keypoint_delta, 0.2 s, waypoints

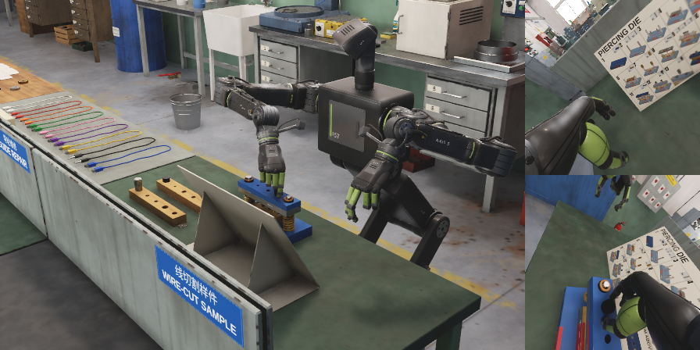R 23 793 1673, 0 100 1, 14 1 -99, 20, tips 15 23 124, 15 71 125, 6 44 71, -10 40 62, -21 39 56. L 238 730 1406, 0 100 0, 77 0 63, 68, tips 15 -5 124, 24 -88 126, 6 -89 125, -10 -40 66, -21 -39 59. Base. Camera 939, -1 41 91, 100 3 0

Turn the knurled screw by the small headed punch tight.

R500499499486500500517500501t501500500i500500500m500500502r500500501l500500503 L500500500497500497503500502t500501500i500499500m500500500r500500500l500500500 B500500500
